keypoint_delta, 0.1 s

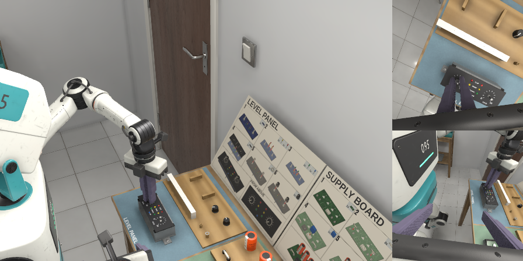R -226 877 704, -30 61 73, 93 0 38, 128. L -171 993 1033, 0 100 0, 87 0 -50, 11. Camera 1056, -1 58 82, 100 2 0

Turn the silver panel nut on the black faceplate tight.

R500500500 L500500500483500498517500502
